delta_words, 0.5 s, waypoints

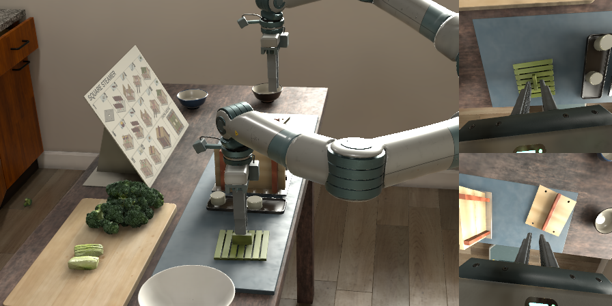R 89 812 2105, 0 100 0, 20 0 98, 20. L -19 908 1488, 0 100 0, 11 0 99, 23. Base. Camera 976, -2 44 90, 100 5 0

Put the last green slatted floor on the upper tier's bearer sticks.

R right 0 L down 32 B500500500
